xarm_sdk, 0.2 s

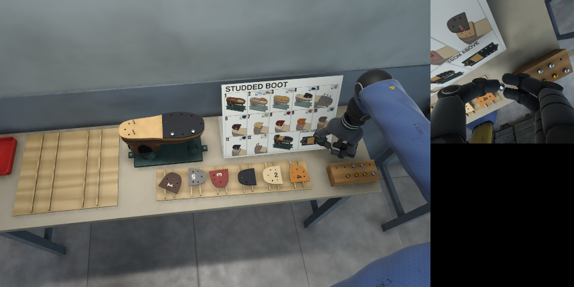R 648 -807 892, 0 -1 -100, -57 -82 1, 3, tips 0 -15 159, 15 9 159, -15 13 160. Base. Camera 197 -320 1898, 45 -7 -89, -12 -99 2
arm.set_servo_cartesian([647.6, -807.3, 892.1, 179.4, -0.6, -34.7])
arm.set_gripper_position(19)
arm.move_thumb(0.0, -15.1, 158.6)
arm.move_index(15.2, 8.8, 159.2)
arm.move_middle(-15.2, 12.7, 160.3)
base.move(0.0, 0.0, 0.0)

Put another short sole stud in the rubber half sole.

arm.set_servo_cartesian([662.9, -755.5, 907.2, 179.8, -0.2, -34.6])
arm.set_gripper_position(1)
arm.move_thumb(0.0, -12.1, 157.6)
arm.move_middle(-15.2, 8.8, 158.4)
